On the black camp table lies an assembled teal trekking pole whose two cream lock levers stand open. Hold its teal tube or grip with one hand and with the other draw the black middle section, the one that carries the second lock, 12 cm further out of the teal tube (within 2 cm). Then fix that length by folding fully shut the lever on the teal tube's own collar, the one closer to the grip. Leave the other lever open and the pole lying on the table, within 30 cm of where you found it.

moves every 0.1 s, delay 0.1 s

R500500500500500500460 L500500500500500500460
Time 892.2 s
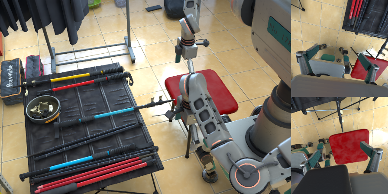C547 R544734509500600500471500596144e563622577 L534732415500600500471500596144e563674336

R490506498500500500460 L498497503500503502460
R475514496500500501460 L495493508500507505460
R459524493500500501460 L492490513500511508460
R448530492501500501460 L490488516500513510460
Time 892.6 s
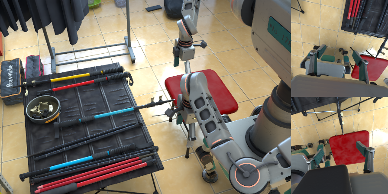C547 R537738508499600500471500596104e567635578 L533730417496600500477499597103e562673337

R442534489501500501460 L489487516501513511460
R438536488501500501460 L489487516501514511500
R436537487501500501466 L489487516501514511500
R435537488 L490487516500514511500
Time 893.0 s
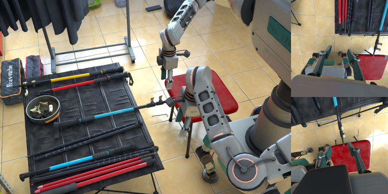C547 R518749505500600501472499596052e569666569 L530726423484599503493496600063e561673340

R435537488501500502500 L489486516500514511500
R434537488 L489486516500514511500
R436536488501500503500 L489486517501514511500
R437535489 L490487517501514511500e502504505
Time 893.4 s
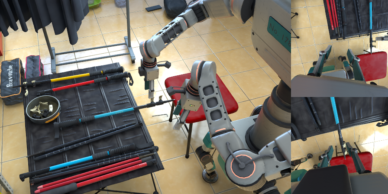C547 R499760501500600501472499596052e563679557 L526722427474596506508496600063e561672342

R442532490 L491488515501513510500
R450528492 L492489514501512509500
R464520495501500503500 L493491510500509507500
R479511498 L496495506
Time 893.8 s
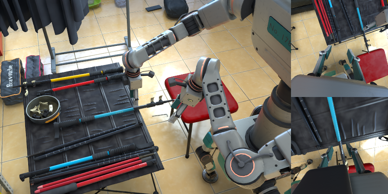C547 R481771498499600501472499596052e553688541 L523718432464593511523497597063e561673343

R491504500 L499498503500502502500
hold
L500500500
hold
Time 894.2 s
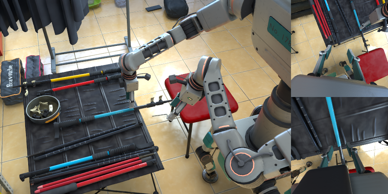C547 R477773497497600502472497596052e551690537 L523717433462592512526498597063e561673344

hold
hold
R500513500
R500525500499500500500
R501535500
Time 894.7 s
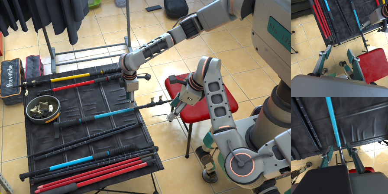C547 R477774498497600502472497596052e551690536 L523717433462592512526498597063e561673344

R500534500
R500528500
R500520500500499500500
R500512500
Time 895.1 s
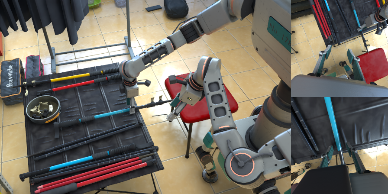C547 R477784498497600501472498596052e551693533 L523717433462592512526498597063e561673344

hold
hold
R500502500500500500460
R500501500500501500460
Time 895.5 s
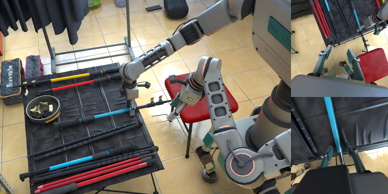C547 R477787498497600501471499596052e551693531 L523717433462592512526498597063e561673344

R500501500500501500460
hold
R500501502501500501465
R500500501
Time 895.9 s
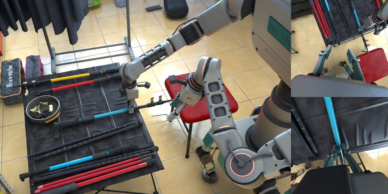C547 R477787497498600500471499596017e551694531 L523717433462592512526498597063e561673344

hold
hold
R499490500501500497500 L499502500
R498478499502500494500 L499504500
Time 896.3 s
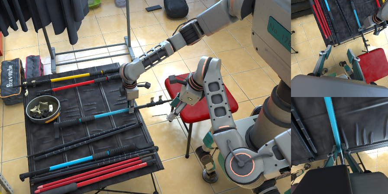C547 R477787498498600501471498596017e551694531 L523717433462592512526498597063e561673344

R496464494503501490500 L498506500501500500500
R495455487503503488500 L498507500
R496452477503506487500 L497508500
R497453468503509487500 L497509500
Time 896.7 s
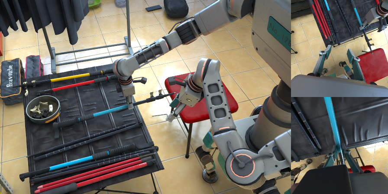C547 R476774495511599505474498597017e543690527 L522719433462592513526497597063e562674343

R498459460502512488500 L497510500501499500500
R498465454502514490500 L497510500
R497472449501515492500 L496510501
R497478445500516494500 L496510501501500500500
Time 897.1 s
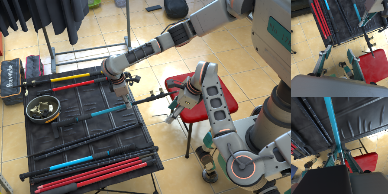C547 R475762481524597505489498599017e534687516 L521722434462592513525496597063e563676343

R497485443500517496500 L496510502
R497491442500518498500 L496509502502500500500
R495495443499518499500 L497508501
R493498445499517500500 L497508501
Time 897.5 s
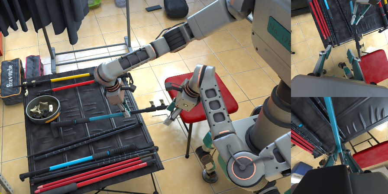C547 R474758464529596500507498600017e529685506 L520725434462592514525495597063e563677344

R492499452499515501500 L497507501
R492500461499512501500 L498506501
R495500475499508501500 L499503501501499499500
hold
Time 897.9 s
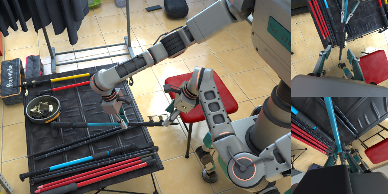C547 R472758449528596495524498597017e526683494 L519728434462591515525494597063e564678344

R499499496
L500501500500500500500
hold
hold
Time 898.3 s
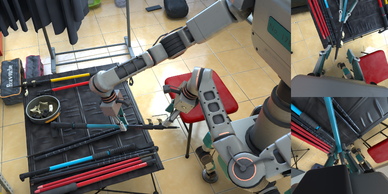C547 R471758447528596493526499597017e525682492 L519728434463592515524494597063e564678344

R500499500501500501500 L494515503499500501500
L488530505
L484543507498500501500
L483544507
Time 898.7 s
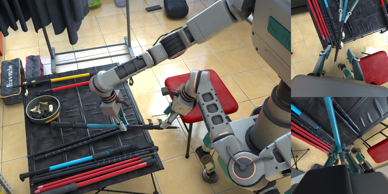C547 R471758447528596494526498597017e526682492 L516735436463592514524495597063e566681346

L486537507
L489528505
L493516503
hold
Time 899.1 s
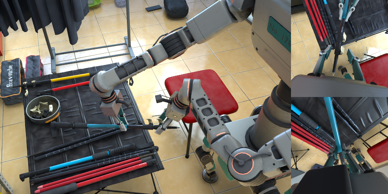C547 R471758447528596494526498597017e525682492 L511746438462592513524496597063e567683351

hold
L501500500500500501460
L501500500500500501460
L500500501500500500460
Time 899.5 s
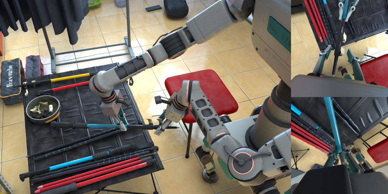C547 R471758447528596494526498597017e525682492 L511746438461591513524496597057e568683351

L500500500500500500460
L500500500500500500466
hold
hold
L500500501
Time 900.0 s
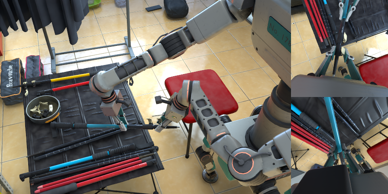C547 R471758447528596494525498597017e525682492 L511747438461591513524497597030e568683351

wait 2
L509497498
L518494496
L530491493e505505482
L537489492
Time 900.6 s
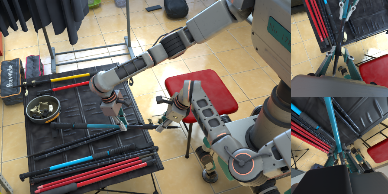C547 R472758447528596494525498597017e526682492 L513746437461591513524497597030e568684350

L540488491
L542488491
L542488491
L541488491
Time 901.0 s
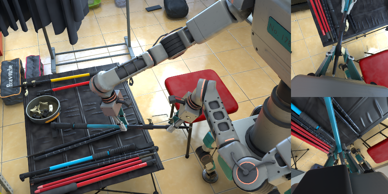C547 R472758447528596494525498597017e526682492 L527742433461591512523497597030e572687343

L536490492501502499500
L530491493
L519494496
L511497498
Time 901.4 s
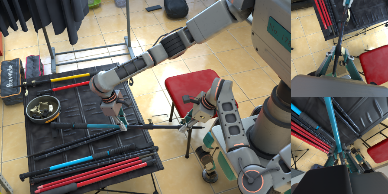C547 R472758447528596495525498597017e526682492 L538739430461591513523497597030e575689339

Le498497497
hold
hold
hold
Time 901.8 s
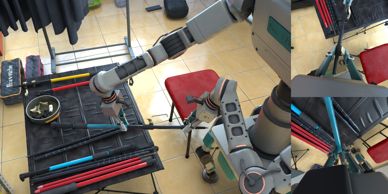C547 R472758447528596495526498597017e526682492 L539738430461591513523497597030e574689339

R499500500500500500533
hold
hold
hold
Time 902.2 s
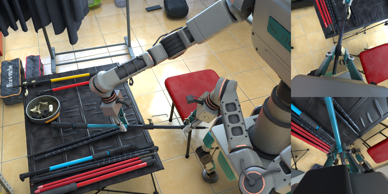C547 R471758447528596494525498597043e525682492 L540738430461591513524496597030e574689338

hold
hold
R503492500
R510479498501500500500
R519464495501499500500
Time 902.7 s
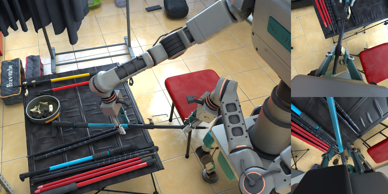C547 R472757447528596495526498597050e526683493 L540738430461591513524496597030e574689338

R530455493502499500500
R539456491502498500500
R548463489502499499500
R552473488502499498500e505502523
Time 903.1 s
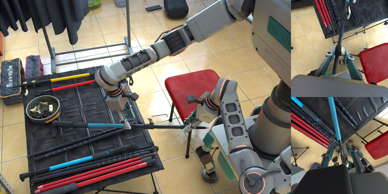C547 R479745444526596496525497597050e527684501 L539738430461591513524496597030e574689338

R549481489e505501518
R537488487
R519494485
R506499481
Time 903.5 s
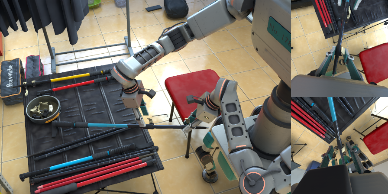C547 R495737441526596498524495597050e529685508 L539738430461591513524496597030e574689338

R499503480
R498506481
R498509483
R499511484
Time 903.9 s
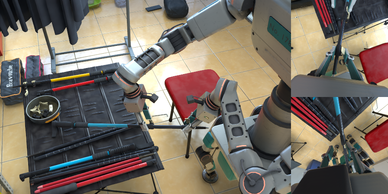C547 R496738434528596498524495597050e528685501 L539738430461591513524496597030e574689338

R500514484
R501516486e508511483
R502517488
R504518491
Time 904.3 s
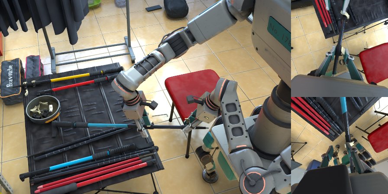C547 R496742429528596498524495597050e529687495 L540739430462591514524495597031e574689338

R505518496
R505516498
hold
R502505500
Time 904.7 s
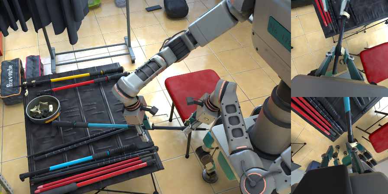C547 R496745427529596500524493597051e530688493 L540740430462592513524496597030e575689338

R499492500
R497480508
R497470520
R498467528
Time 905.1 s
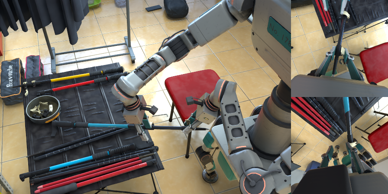C547 R496741429529596500524493597050e528685496 L540739430462592513524496597030e574689338

R499469531e495487537
R500476523
R500484513
hold
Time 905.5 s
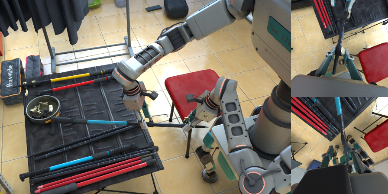C547 R496733437526597497525496597049e528683507 L539736431461591515525495597030e574688338

R498494503
hold
hold
hold
hold
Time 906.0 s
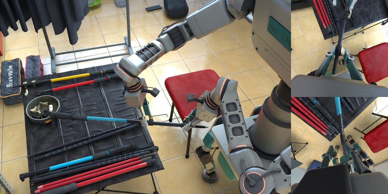C547 R496732438525597497525496597049e528683507 L539737431461591515526495597030e574688338

R498501498
R499506495
R500510492
R500511491
R500509490
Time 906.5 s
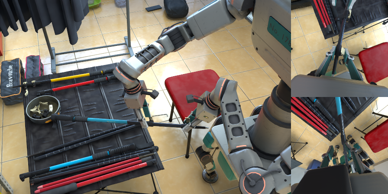C547 R496734436527596497524496597049e528684505 L539738430462591515525495597030e574688338

R499508490
R499507490
R500507491
hold
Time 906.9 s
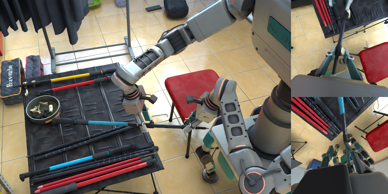C547 R496738433529596497524495597050e528684500 L540738430463592514524496597030e574688338

hold
hold
hold
hold
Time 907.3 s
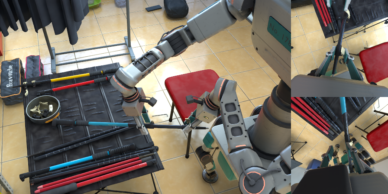C547 R496738431529596498524495597050e528685499 L540738430462592513524496597030e574688338

R501502499
R501503497e504506497
R501505496
R501506495
R501506495
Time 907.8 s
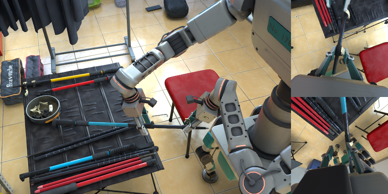C547 R496739431529596498524495597050e528686498 L540739430462592513524496597030e574689338

R501507495
R502507496
R502508496
R502508496
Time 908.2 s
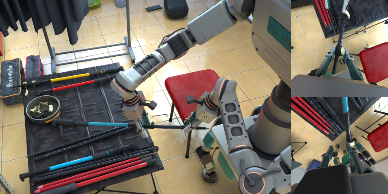C547 R496741429529596499524494597050e529686496 L540739430462592513524496597030e574689338

R502509496
R503509497
R503510497
R504511498
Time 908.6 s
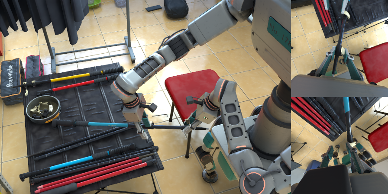C547 R496743428529596499524493597051e529687494 L540739430462592514524496597030e574689338

R500500500500500500500 L500500500500500500500
R500499500499500501500
hold
hold
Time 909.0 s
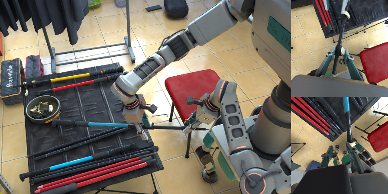C547 R496742428529596501524492597051e529686494 L539740429462591514524496597030e575689337

hold
hold
hold
R502503498497500501500
R502505498496500502500
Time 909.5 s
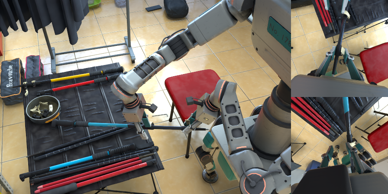C547 R496742428529596500524493597051e529686495 L540740430462591513524496597030e575689338

R503507497
R503509497496501502500
R503510497
R503511497
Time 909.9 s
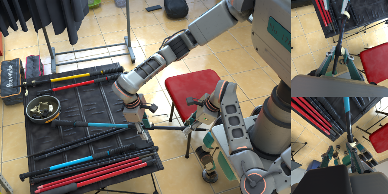C547 R496744428528596498524495597051e530688495 L540740429462591514524496597030e575689337

R504512497
R504513497
R504514497
R504514497497500501500
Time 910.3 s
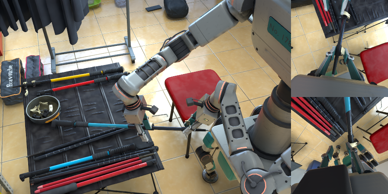C547 R496745427528596498524495597051e531688494 L540741429462591513524496597030e575689337

R505515497
R505516498
R505516498
R500500500500500500500 L500500500500500500500
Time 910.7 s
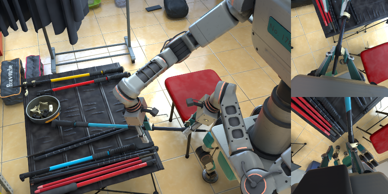C547 R497747427528596500524494597051e531689493 L540741429462592513524496597030e575689337

hold
hold
hold
hold
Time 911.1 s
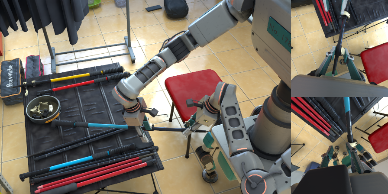C547 R496746427528596502523492597051e530687492 L540742429462591513524496597030e575690337

hold
R500502500
R499500501
R497500502
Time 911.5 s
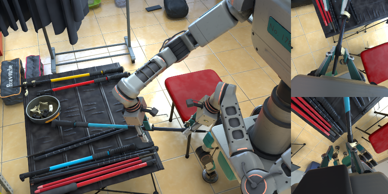C547 R496745427528596501523492597051e530687493 L540742429462591513524496597030e575690337

R495501503
R494502503
R493504503
hold
